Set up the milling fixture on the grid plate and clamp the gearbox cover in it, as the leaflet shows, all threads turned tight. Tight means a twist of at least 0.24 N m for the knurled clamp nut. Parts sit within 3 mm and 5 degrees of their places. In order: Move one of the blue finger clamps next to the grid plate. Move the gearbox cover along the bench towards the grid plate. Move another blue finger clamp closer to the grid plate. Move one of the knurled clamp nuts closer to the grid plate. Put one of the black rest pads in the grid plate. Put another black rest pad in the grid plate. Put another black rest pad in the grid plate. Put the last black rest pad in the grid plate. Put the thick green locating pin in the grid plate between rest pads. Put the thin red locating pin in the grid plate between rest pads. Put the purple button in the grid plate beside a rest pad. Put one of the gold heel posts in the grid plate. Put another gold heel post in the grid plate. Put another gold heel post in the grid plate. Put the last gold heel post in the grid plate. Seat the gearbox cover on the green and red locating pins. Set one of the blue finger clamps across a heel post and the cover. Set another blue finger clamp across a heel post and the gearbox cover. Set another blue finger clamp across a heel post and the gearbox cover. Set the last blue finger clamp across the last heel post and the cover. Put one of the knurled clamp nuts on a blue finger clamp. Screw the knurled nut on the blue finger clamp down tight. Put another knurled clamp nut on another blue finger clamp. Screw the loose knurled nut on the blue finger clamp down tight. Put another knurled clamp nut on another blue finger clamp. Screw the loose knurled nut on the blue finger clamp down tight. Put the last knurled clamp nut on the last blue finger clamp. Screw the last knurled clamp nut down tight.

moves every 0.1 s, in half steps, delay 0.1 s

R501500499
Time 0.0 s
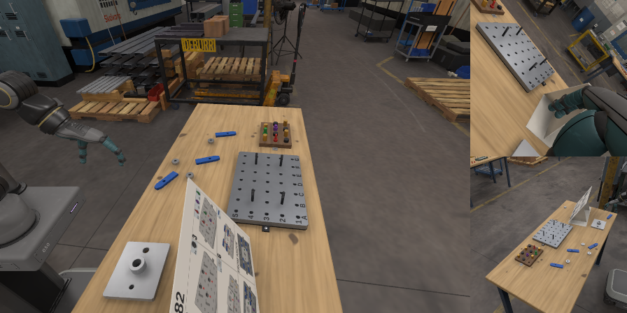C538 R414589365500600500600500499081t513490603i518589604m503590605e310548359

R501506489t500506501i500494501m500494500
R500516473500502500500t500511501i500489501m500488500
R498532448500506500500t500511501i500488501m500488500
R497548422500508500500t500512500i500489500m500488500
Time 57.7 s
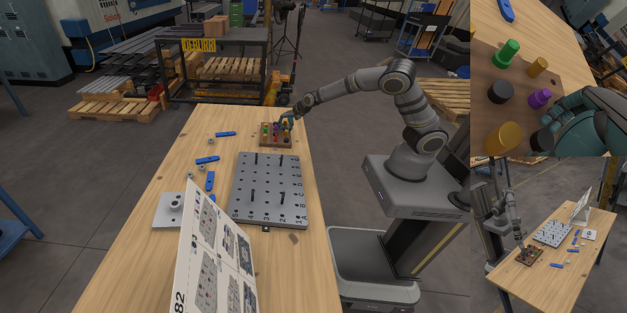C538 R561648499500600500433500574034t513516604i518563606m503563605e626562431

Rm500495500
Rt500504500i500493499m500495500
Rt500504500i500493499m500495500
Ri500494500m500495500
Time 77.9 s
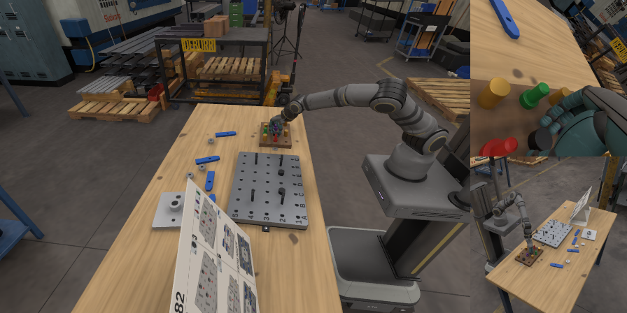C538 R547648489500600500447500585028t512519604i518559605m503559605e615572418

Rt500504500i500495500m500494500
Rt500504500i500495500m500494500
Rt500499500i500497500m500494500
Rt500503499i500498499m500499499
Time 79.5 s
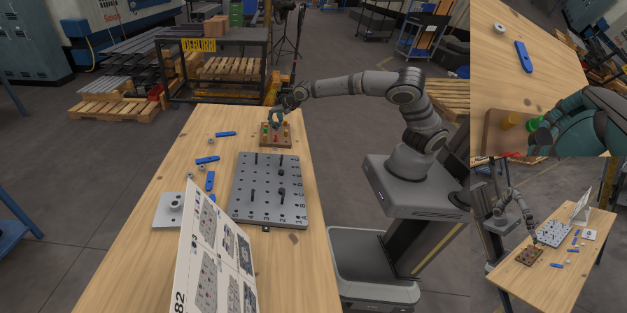C538 R542630475500600500431500572017t513523604i518553605m503553605e624563415

R453502370500462500500
R453504370500462500500
R453506370500462500500
R453508370500462500500
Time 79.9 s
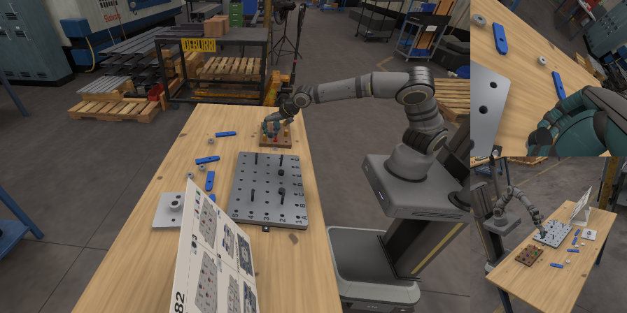C538 R533630451500600500415500553017t513523604i518553605m503553605e627562409

R453508370500462500500
R453508370497462500500e487520477
R453508370497460500500
R453508370499462501500
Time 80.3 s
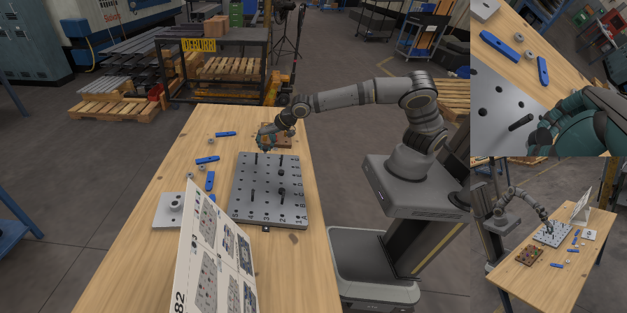C538 R526631432500600501407500536017t513523604i518553605m503553605e625564407

R454512372500462500500
R455520373500462500500
R459530386499464501500
R465538405499468501500
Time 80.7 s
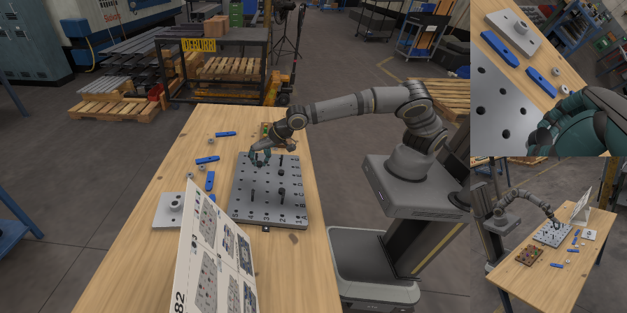C538 R519633410501600501401501514017t513523604i518553605m503553605e621569403

R475544434499476501500
R486544461499484501500
R494536484500490500500
hold
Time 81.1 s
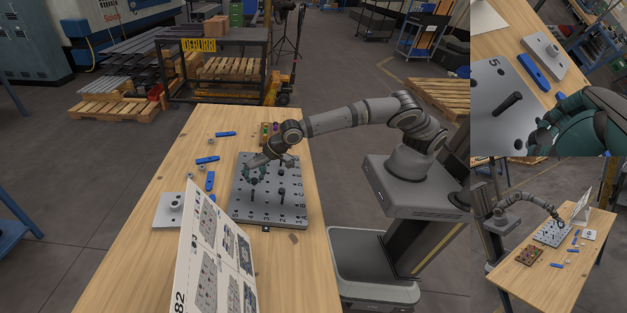C538 R514640396500600501400500499017t513523604i518553605m503553605e616576402

R501508501
R501500501499500501500
hold
hold
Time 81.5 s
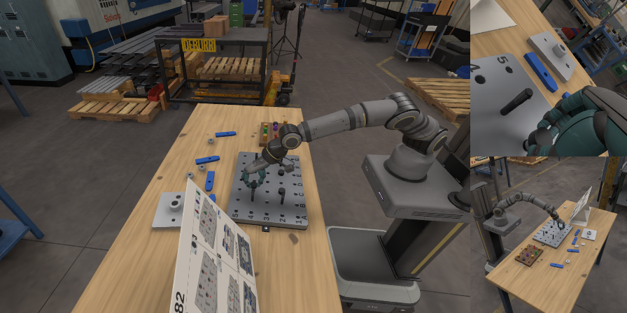C538 R514643396500600501400500496017t513523604i518553605m503553605e616577402

R500500503
R500504503
R500508503
R501512501
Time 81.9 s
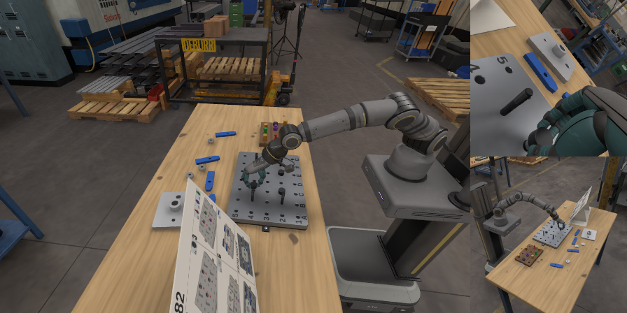C538 R514643396500600500400500497017t513523604i518553605m503553605e616577402

R501514501
R501514501
R500514503t499511497m500496499
R500514503t499510497i500493498
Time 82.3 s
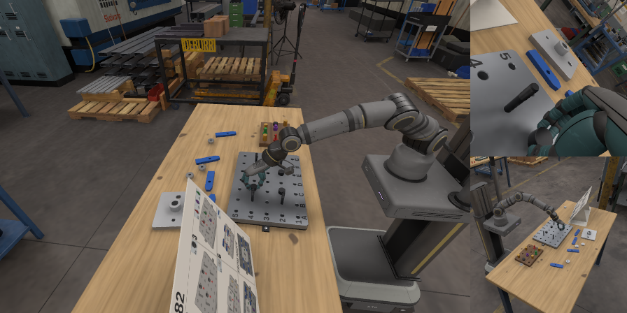C538 R514646396500600500400500497017t513523604i518553605m503553605e615577402

Rt500505499i500497499m500498500
R501506501t501500500i500501500m500500499
Rt501499500m500501499
Rt500498500i500502500m500502499
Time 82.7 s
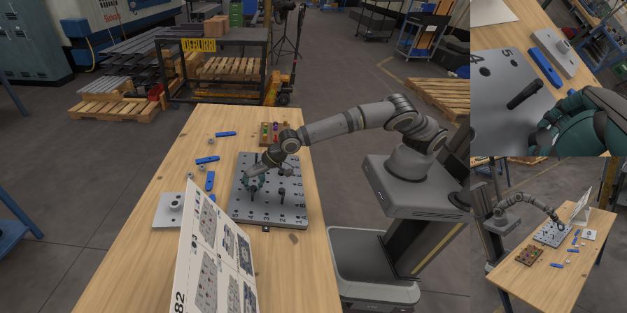C538 R514647396500600500400500497019t513522604i518555605m503554605e615578402

Rt500498500i500502500m500502500
Rt500496500i500504500m500504500
Rt500494500i500507500m500508500
Rt500496500
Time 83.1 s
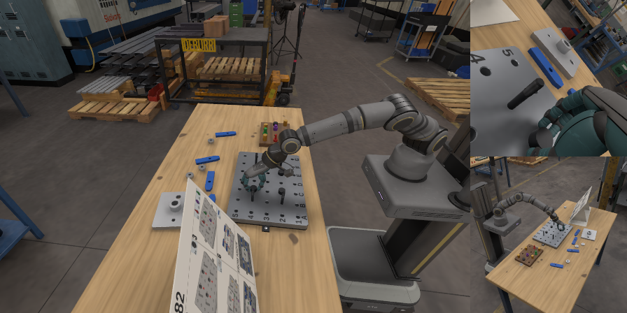C538 R514648396500600500400500497027t513518604i518559605m503558605e615578402

hold
hold
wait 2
R500480503500502500500
R501458504500504500500
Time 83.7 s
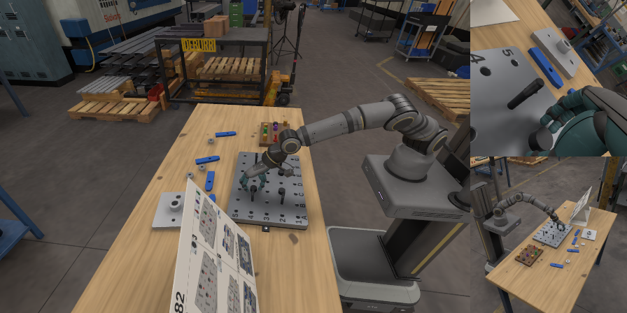C538 R514648396500600500400500497034t513516604i518563605m503563605e615578402

R506430519500510500500
R512414540500516500500
R522418575500522500500
R532434604500524500500
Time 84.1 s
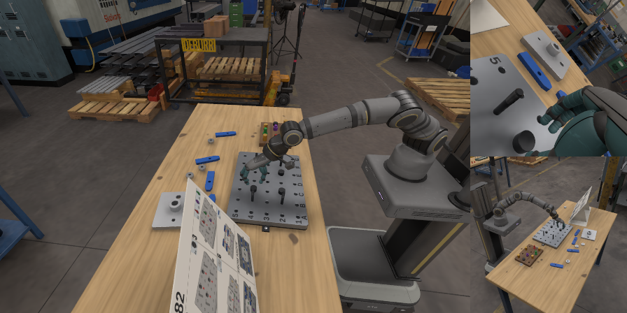C538 R515637400500600500400500503034t513516604i518563605m503563605e619572403

R538460622499526499500
R543480631499526499500
R543494634500526500500e523470525
R543502634501526499500
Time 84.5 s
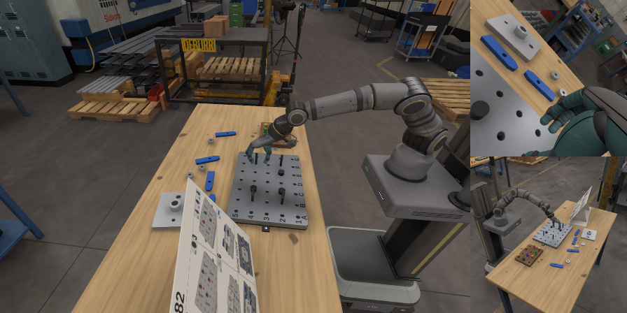C538 R521630419500600500402500517034t513516604i518563605m503563605e624565408

R543506634501526499500
R541506635501526499500
R543506634500526500500
R543508634500526500500
